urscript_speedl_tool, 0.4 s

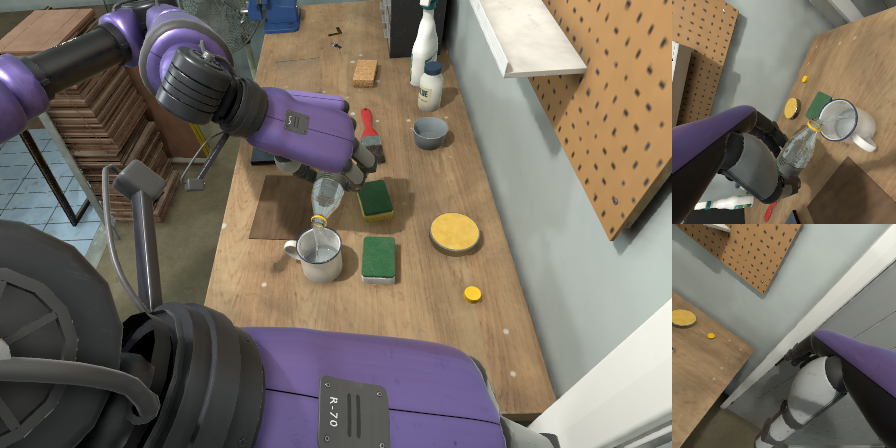R 14 423 78, 0 100 0, 100 0 -1, 168, tips 26 -18 216, 37 182 218, 7 183 219, -22 184 213, -49 181 180. L -55 605 614, 11 89 44, -98 2 20, 53, tips 27 -41 218, 41 -120 219, 10 -119 219, -17 -75 98, -38 -73 89. Camera 724, -6 78 63, 100 7 0

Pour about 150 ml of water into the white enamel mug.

speedl(in_tool([0.000, 0.000, 0.000, 0.00, 0.00, 0.00]), a=5) # right
rq_move(0) # right
set_thumb([0.000, 0.000, 0.000]) # right
set_index([0.000, 0.000, 0.000]) # right
set_middle([0.000, 0.000, 0.000]) # right
set_ring([0.000, 0.000, 0.000]) # right
set_little([0.000, 0.000, 0.000]) # right
speedl(in_tool([-0.002, -0.001, -0.007, 0.00, -0.05, 0.00]), a=5) # left
rq_move(197) # left
set_thumb([0.000, 0.000, 0.000]) # left
set_index([0.000, 0.000, 0.000]) # left
set_middle([0.000, 0.000, 0.000]) # left
set_ring([0.000, 0.000, 0.000]) # left
set_little([0.000, 0.000, 0.000]) # left
